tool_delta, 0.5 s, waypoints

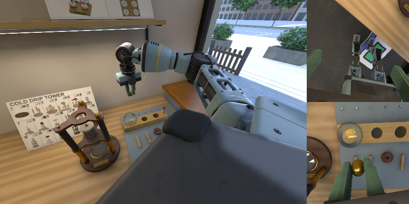R -122 329 503, -3 100 6, 84 0 54, 19. L -322 166 -24, 0 100 0, 64 0 77, 110. Base. Head -50 38. Camera 634, 0 62 79, 100 0 0

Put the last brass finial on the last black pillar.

R463311454501500485492 L500500500 E500499
